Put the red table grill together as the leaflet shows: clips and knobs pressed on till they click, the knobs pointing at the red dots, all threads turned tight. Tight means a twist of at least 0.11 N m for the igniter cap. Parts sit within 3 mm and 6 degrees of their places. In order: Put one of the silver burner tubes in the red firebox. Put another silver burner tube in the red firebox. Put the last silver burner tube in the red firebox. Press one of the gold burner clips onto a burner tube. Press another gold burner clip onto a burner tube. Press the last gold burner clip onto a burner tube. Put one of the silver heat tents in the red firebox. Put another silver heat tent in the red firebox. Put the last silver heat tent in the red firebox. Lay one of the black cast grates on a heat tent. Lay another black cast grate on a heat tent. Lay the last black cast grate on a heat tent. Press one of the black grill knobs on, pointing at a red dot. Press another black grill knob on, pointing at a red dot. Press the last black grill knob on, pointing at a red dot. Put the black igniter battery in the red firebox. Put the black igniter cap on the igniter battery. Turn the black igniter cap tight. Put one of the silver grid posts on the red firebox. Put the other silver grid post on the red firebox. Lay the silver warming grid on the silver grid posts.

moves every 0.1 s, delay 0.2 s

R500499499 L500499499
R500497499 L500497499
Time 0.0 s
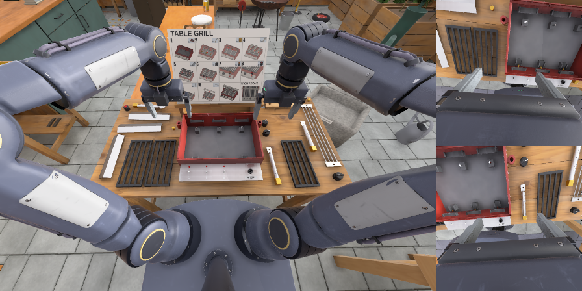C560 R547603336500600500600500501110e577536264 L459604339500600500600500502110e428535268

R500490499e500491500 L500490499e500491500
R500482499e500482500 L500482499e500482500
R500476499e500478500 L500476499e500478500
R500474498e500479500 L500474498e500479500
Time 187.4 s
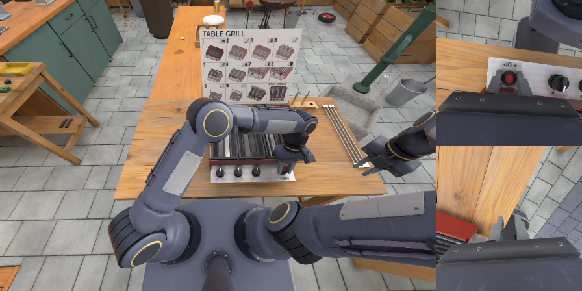C560 R623628298500600500552500414022e574534247 L566652305500594466400500500029e494571306

hold
L499500500500501500500
hold
hold
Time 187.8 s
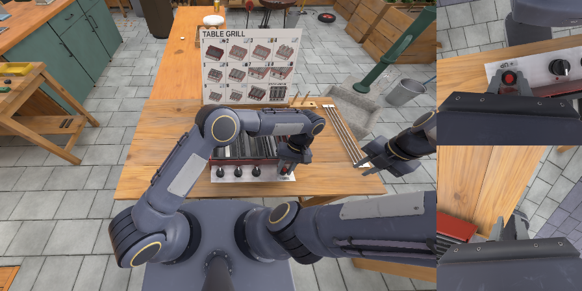C560 R623628298500600500552500414022e574534247 L566652305491594467403500524029e498575305

L499500500501500500510
L499500500501500500508
hold
hold
hold
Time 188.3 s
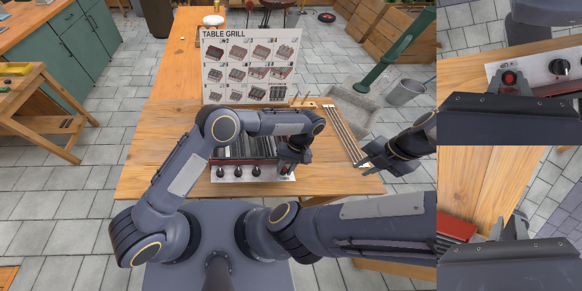C560 R623628298500600500552500414022e574534247 L566652305491594467403500525030e498576305

L499499499
L499499499501496500500
L500499500507478499500
L501498501513459499500
L500498501515450501500e492462474
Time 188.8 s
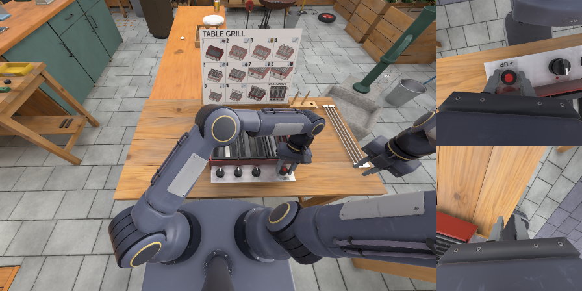C560 R623628298500600500552500414022e574534247 L566652305492594467403499522037e498575305

L500500501514450504500
L500500501514449507500
L499500501512449509500
L498500501506450506500
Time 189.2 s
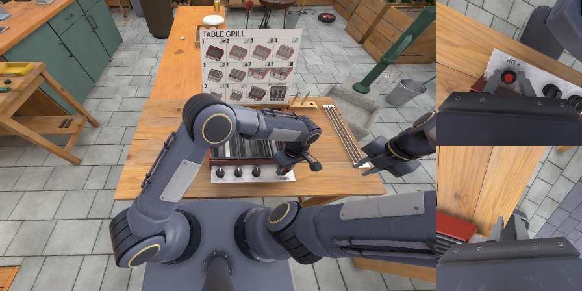C560 R623629298500600500552500414022e574534247 L567653306505599487410499456037e495561295

L498499500502448502500
L498499499500449501500
L499499499500450500500
L500500499500450500500
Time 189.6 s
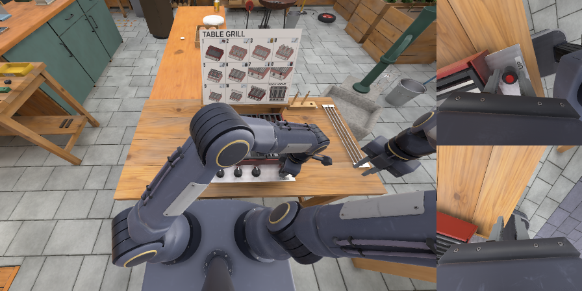C560 R623629298500600500552500414022e574534247 L566653307500600500467500406037e500558283

L499499499500450500500
L499499499500450500500
L499500499500449500500e510502481
L499500499500449500500
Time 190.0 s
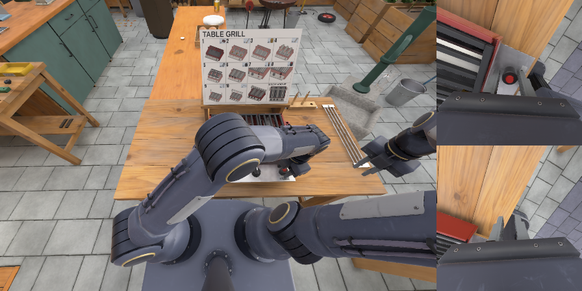C560 R623629298500600500552500414022e574534247 L566653307500600500542500409037e504557277

L499499499500449500500
L499499499500450500500
L499499499500448500500
L499500499500448500500
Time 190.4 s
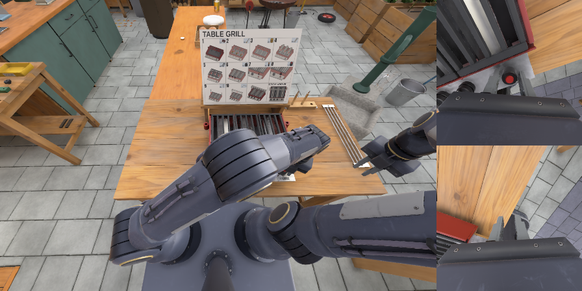C560 R623629298500600500552500414022e574534247 L566653307500600500593500464037e507558269

L499500499500448500500
L499499499500450500500
L499499499500450500500
L499500500500449500500e510509484
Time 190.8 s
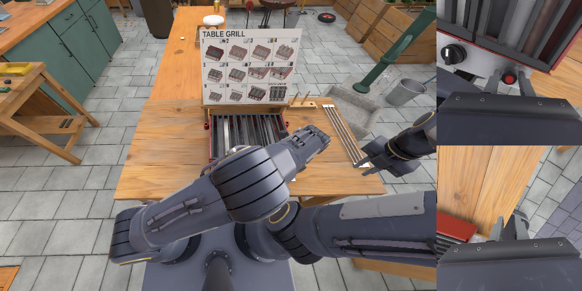C560 R623629298500600500552500414022e574534247 L566653307500600500591500540037e511560263

L499499500500453500500
L499499499500470500500
hold
hold
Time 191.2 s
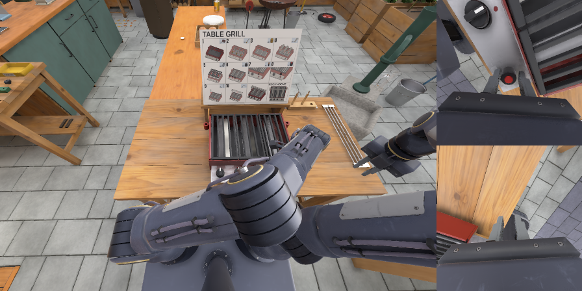C560 R623629298500600500552500414022e574534247 L566653307500600500540500592037e514563257

L499500500501500500500
hold
L499499499
L499499499500500500493
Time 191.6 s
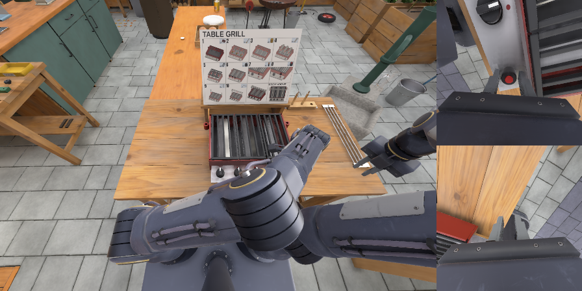C560 R623629298500600500552500414022e574534247 L566653307500600500531500595037e515563256

hold
hold
L499499500500501500493
hold
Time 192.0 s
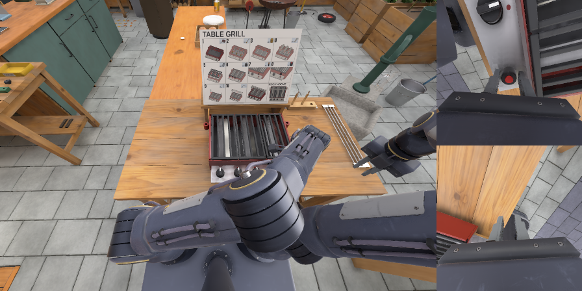C560 R623629298500600500552500414022e574534247 L566653307500600500531500595030e515563256

hold
L499499500500503499500
L499499500500523499500
L499499500500545500500
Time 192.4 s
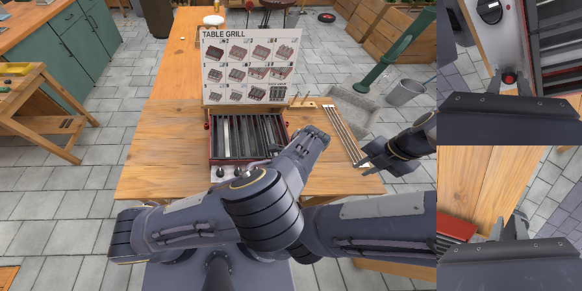C560 R623629298500600500552500414022e574534247 L566653307500600500532500595029e515563256

L499499500500554500500
L499499500500556500500
L499499499500555500500
L499499499500556500500e493496514
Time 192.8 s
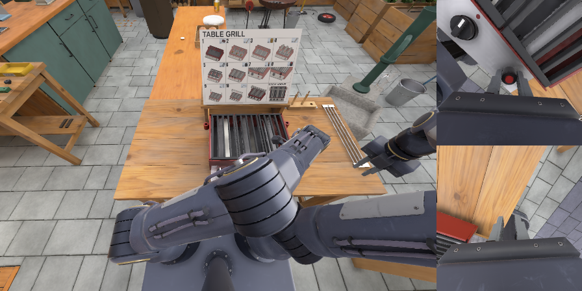C560 R623629298500600500552500414022e574534247 L566653307500600500577500563029e512560261

L499499499500556500500
L499499499500556500500
L499499499500557500500
L499499499500557500500
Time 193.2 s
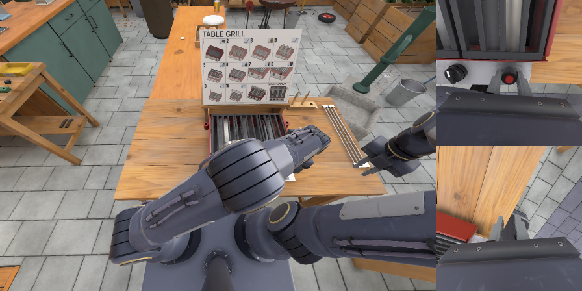C560 R623629298500600500552500414022e574534247 L566653307500600500599500485029e508558267

L498499499500557500500
L498499500500556500500
L498499500500557500500e494501515
L498499500500557500500
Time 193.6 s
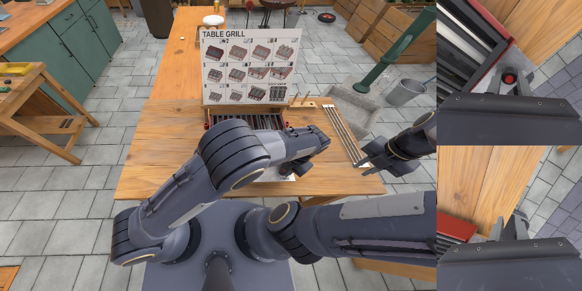C560 R623629298500600500552500414022e574534247 L566653307500600500554500416029e504557275

L498499500500556500500
L498499500500556500500
L498499500500556500500
L498499500500555500500
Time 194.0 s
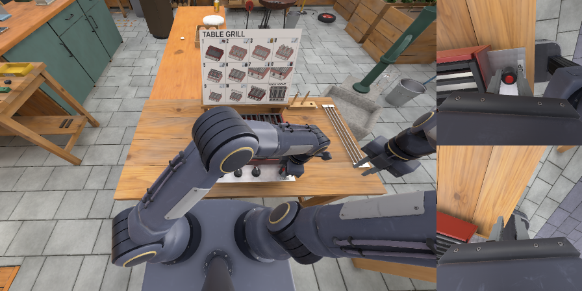C560 R623629298500600500552500414022e574534247 L566653306500600500471500404029e501558283

L498499500500555500500
L498499500501556500500
L498499501501556500500
L499499501500556500500
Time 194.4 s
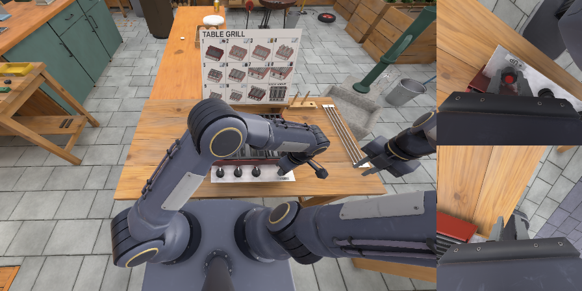C560 R623629298500600500552500414022e574534247 L566653306500600500409500459029e498560290

L499499501500555500500
L499499501500551500500
L499499501500533500500
hold
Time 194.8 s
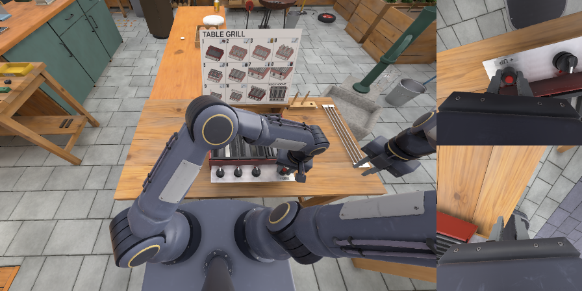C560 R623629298500600500552500414022e574534247 L566653306500600500409500541029e495563297

hold
hold
L499499501500500500510
L499499501500500500508
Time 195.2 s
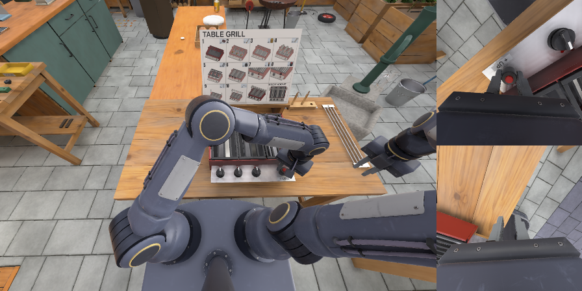C560 R623629298500600500552500414022e574534247 L566653306500600500425500566029e494565300

hold
hold
L499499499
hold
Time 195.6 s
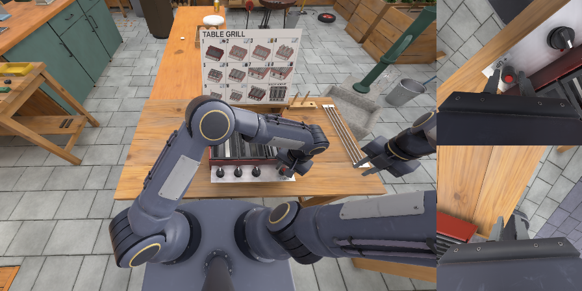C560 R623629298500600500552500414022e574534247 L566653307500600500425500566039e494565300

L499499498500487500500
L499500499500465500500e505493487
L499500499501450500500
L499499498501445500500
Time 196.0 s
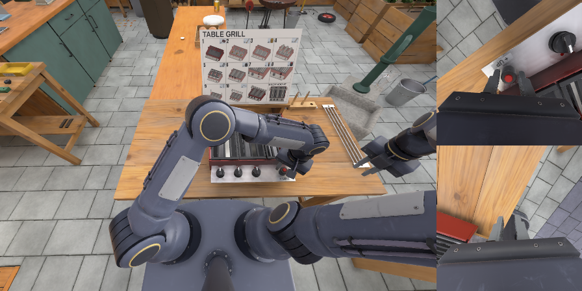C560 R623629298500600500552500414022e574534247 L566653307500600499416500555037e494564299

L499499498500445500500
L499499499500445500500
L499499499500445500500
L499499499500445500500
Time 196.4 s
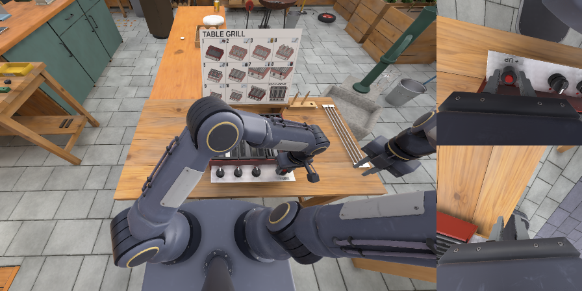C560 R623629298500600500552500414022e574534247 L566653307500600500403500477037e497561292

L499499499500446500500
L499499499500446500500
L499500499500446500500
L499500499500446500500
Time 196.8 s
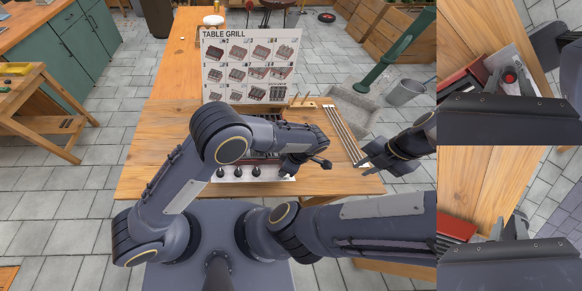C560 R623629298500600500552500414022e574534247 L566653307500600500452500412037e500558285

L499499499500445500500
L499499499500446500500e510500480
L499499499500445500500
L499499499500446500500
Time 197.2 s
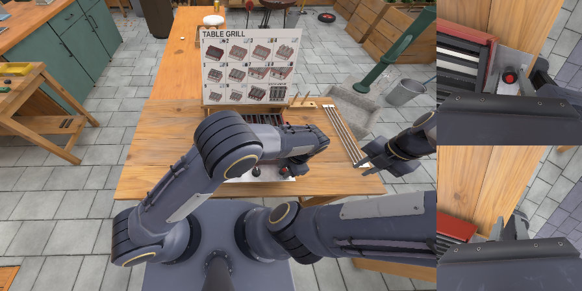C560 R623629298500600500552500414022e574534247 L566653307500600500532500405037e503557279

L499500499500446500500
L499500499500446500500
L499499500500445500500
L499499499500445500500
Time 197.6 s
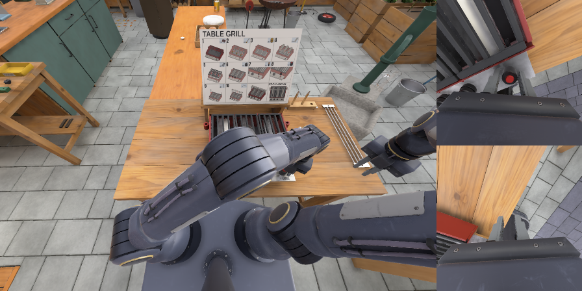C560 R623628298500600500552500414022e574534247 L566653307500600500591500459037e507558271

L499499499500457500500
L499499499500479500500
hold
hold
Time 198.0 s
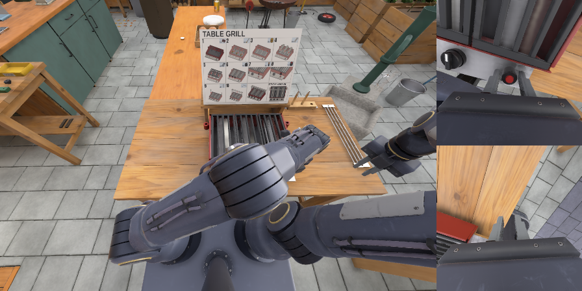C560 R623628298500600500552500414022e574534247 L566653307500600500596500527037e510559265

L499500500500501500493
hold
hold
L499499499
hold
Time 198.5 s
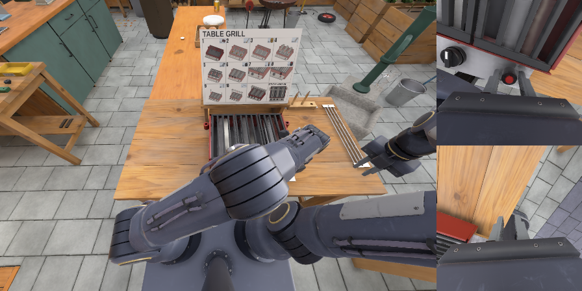C560 R623628298500600500552500414022e574534247 L566653307500600500596500528037e510559265

hold
L499499499500500500493
hold
L499499499501504500493
L499499499501523500504
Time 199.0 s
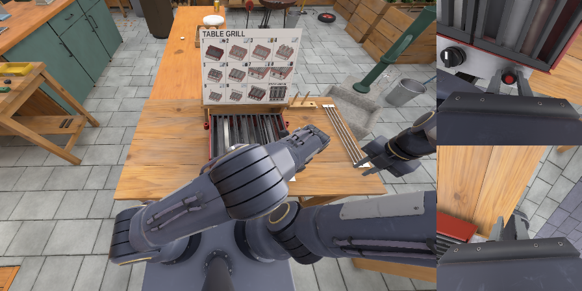C560 R623628298500600500552500414022e574534247 L566653307500600500596500528030e510559265

L499499499500544500500e495497511
L499499499500554500500
L499499499500557500500
L498499499500556500500
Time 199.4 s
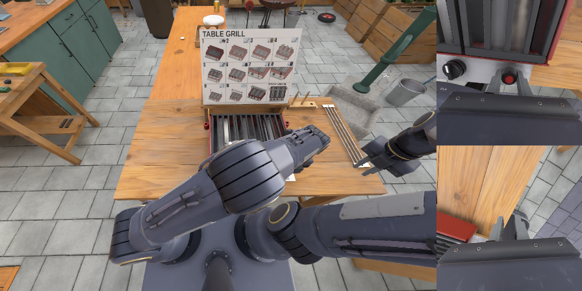C560 R623628298500600500552500414022e574534247 L566653307500600500600500495029e509558267

L498499499500556500500
L498499499500557500500
L498499499500555500500
L498499499500557501500e494502515
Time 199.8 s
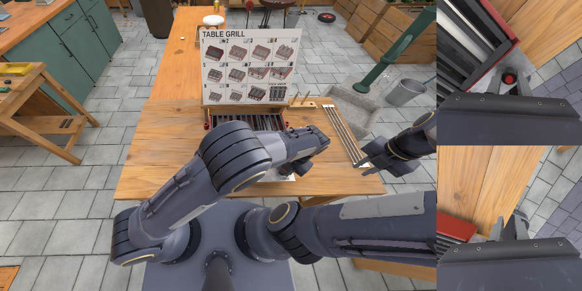C560 R623629298500600500552500414022e574534247 L566653307500600500561500421029e505557275

L498499500500556501500
L498499500500556500500
L498499500500556500500
L498499500500556500500
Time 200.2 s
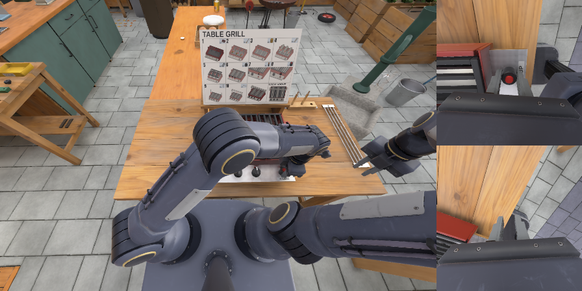C560 R623629298500600500552500414022e574534247 L567653306500600500481500402029e501558282

L498499501500556500500
L498499501500556500500
L498499501501557500500
L498499501501557500500
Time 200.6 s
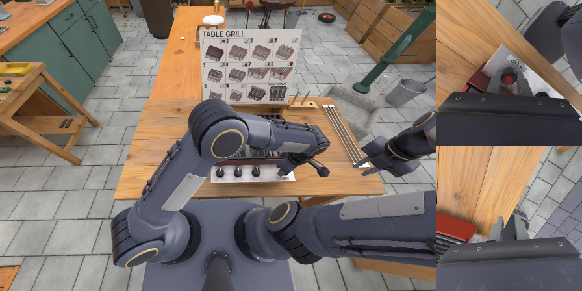C560 R623629298500600500552500414022e574534247 L567653306500600500414500449029e498560290

L499499501500555500500e496507512
L499499501500555500500
L499499501500552500500
L499499501500533500500
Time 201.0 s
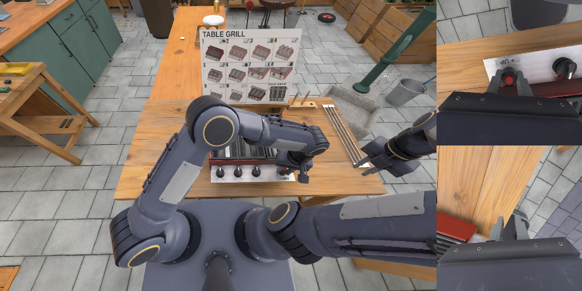C560 R623629298500600500552500414022e574534247 L566653306500600500405500532029e496563296

L499499501500511499500
hold
hold
L500499501501499500510
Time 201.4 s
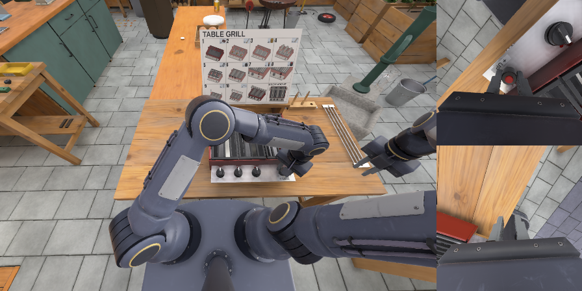C560 R623629298500600500552500414022e574534247 L566653306500600500432500574029e494565300

L500499501500499500508
hold
hold
L499499499501496500500
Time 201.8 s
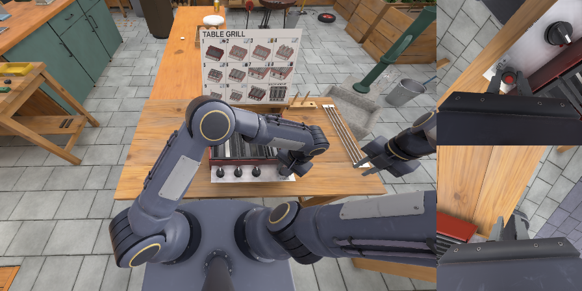C560 R623629298500600500552500414022e574534247 L566653306500600500433500574029e494565300

L498499498501477500500
L499499498500457500500
L499500499500447499500
L499500499500446500500
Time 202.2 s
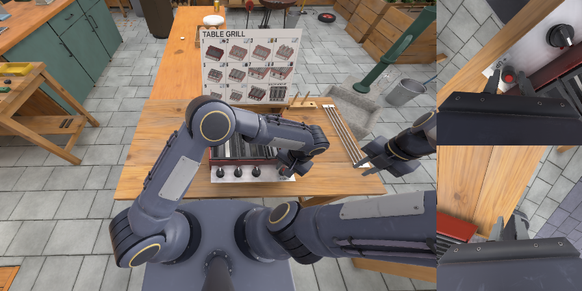C560 R623629298500600500552500414022e574534247 L566653307500600500423500563037e495564298

L499499499500446500500
L499499499500446500500
L499499499500446500500
L499499499500446500500
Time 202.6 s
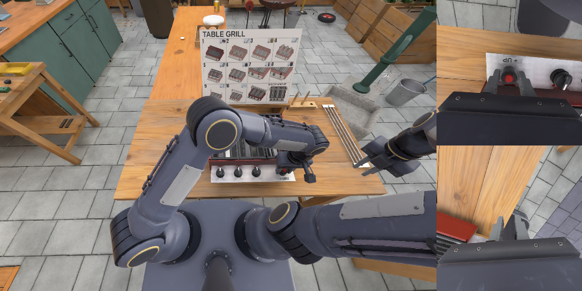C560 R623629298500600500552500414022e574534247 L566653307500600500401500488037e497561293

L499499499500446500500
L499499499500446500500e509496481
L499499499500446500500
L500499499500446500500
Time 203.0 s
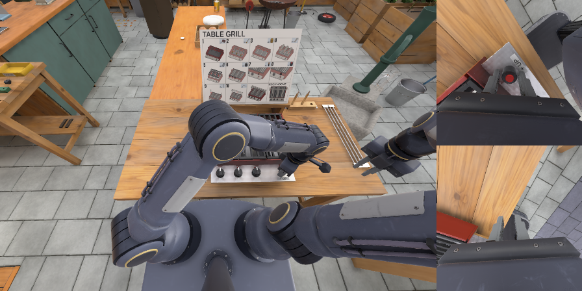C560 R623629298500600500552500414022e574534247 L566653307500600500441500420037e499559286

L499500499500445500500
L499500499500445500500
L499499499500446500500
L499499499500446500500
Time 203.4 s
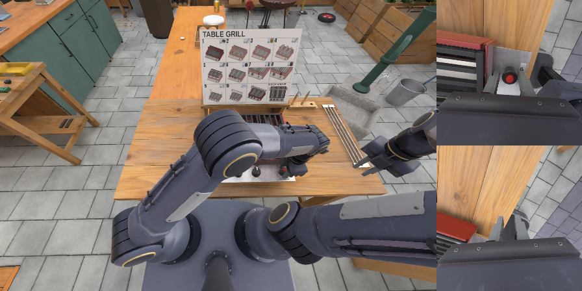C560 R623629298500600500552500414022e574534247 L566653307500600500519500402037e503557279

L499500499500447500500
L499500499500447500500
L499499499500446500500e510504481
L499499499500450500500
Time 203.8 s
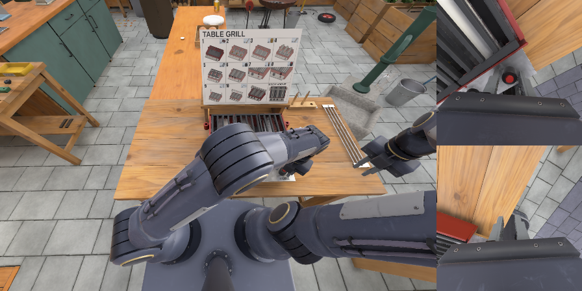C560 R623629298500600500552500414022e574534247 L566653307500600500585500447037e506558272

L499499499500469500500
hold
hold
hold
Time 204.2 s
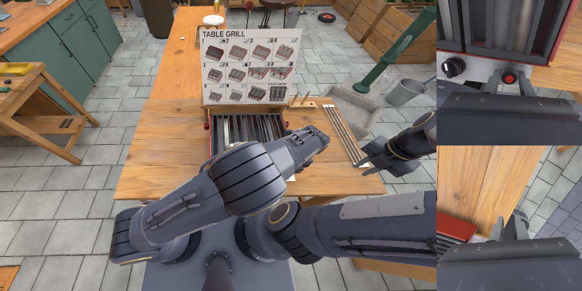C560 R623629298500600500552500414022e574534247 L566653307500600500599500511037e510559266

L499499500500500500493
hold
hold
hold
L499500499500500500493
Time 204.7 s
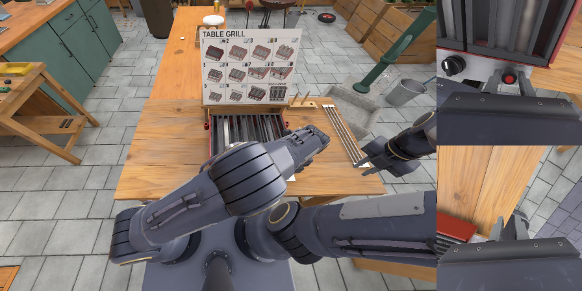C560 R623629298500600500552500414022e574534247 L566653307500600500599500512037e510559266

hold
hold
L499500499500500500493
L499500499500512500504
L499500499500534500500
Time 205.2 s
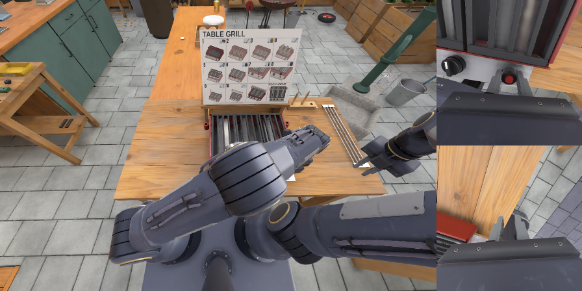C560 R623629298500600500552500414022e574534247 L566653307500600500599500512029e510559266

L499500499500549500500
L499500499500554499500
L498500499500553499500
L498500499500555500500
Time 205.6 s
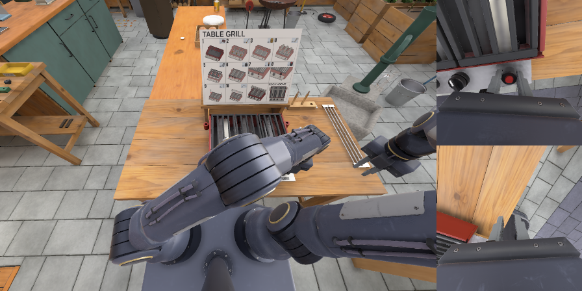C560 R623629298500600500552500414022e574534247 L567653307500600500595500469029e508558270

L498500499500555500500e494500514
L498500499500555500500
L498500499500553500500
L497500500500555500500
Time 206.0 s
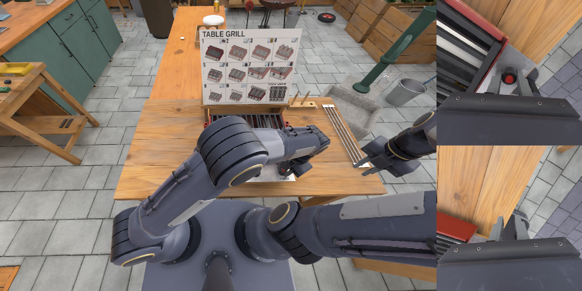C560 R623629298500600500552500414022e574534247 L567653307500600500542500409029e504557276

L497500500500555500500
L497500500500553500500
L498500500501553500500
L498500501501553500500
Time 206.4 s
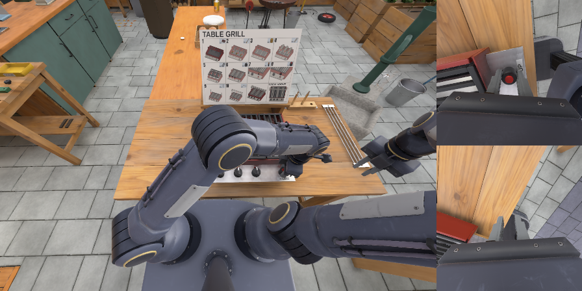C560 R623629298500600500552500414022e574534247 L567653306500600500462500407029e500558284

L498500501500555500500
L498500501500555500500
L498500501501555500500
L498500501501553500500e496506511
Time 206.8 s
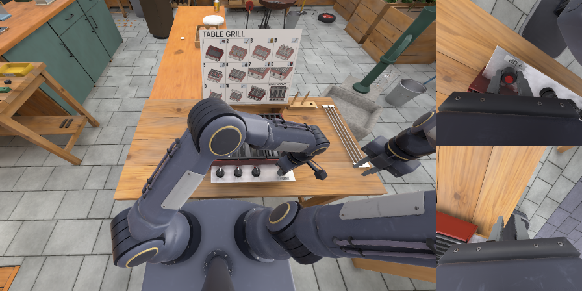C560 R623629298500600500552500414022e574534247 L567653306500600500407500463029e498560291

L499500501500554500500
L499499501500554500500
L499499501500541500500
L500499501500520499500
